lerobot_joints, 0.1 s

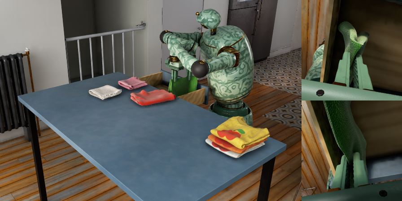R joints 119 -5 -88 111 -118 106 -126, 357 95 828, 3 4 -100, 49 -87 -2, 8. L joints 110 42 -77 123 -129 128 65, 469 159 847, -1 2 -100, 50 -87 -2, 8. Torso joints 120. Base. Camera 964 2068 1553, -16 -90 -40, -98 17 0
{"right_j1.pos": 119.4, "right_j2.pos": -5.5, "right_j3.pos": -87.8, "right_j4.pos": 111.0, "right_j5.pos": -117.7, "right_j6.pos": 105.8, "right_j7.pos": -126.5, "right_grip.pos": 7, "left_j1.pos": 110.3, "left_j2.pos": 41.9, "left_j3.pos": -76.8, "left_j4.pos": 122.6, "left_j5.pos": -128.8, "left_j6.pos": 127.9, "left_j7.pos": 65.3, "left_grip.pos": 7, "t1.pos": 119.7, "forward.pos": 0.0, "left.pos": 0.0, "turn_left.pos": 0.0}

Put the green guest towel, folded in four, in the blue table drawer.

{"right_j1.pos": 115.1, "right_j2.pos": -3.4, "right_j3.pos": -90.0, "right_j4.pos": 113.1, "right_j5.pos": -120.5, "right_j6.pos": 101.4, "right_j7.pos": -124.5, "right_grip.pos": 0, "left_j1.pos": 108.2, "left_j2.pos": 40.7, "left_j3.pos": -79.8, "left_j4.pos": 122.0, "left_j5.pos": -131.5, "left_j6.pos": 127.0, "left_j7.pos": 66.2, "left_grip.pos": 5, "t1.pos": 119.7, "forward.pos": 0.1, "left.pos": -0.2, "turn_left.pos": 0.0}
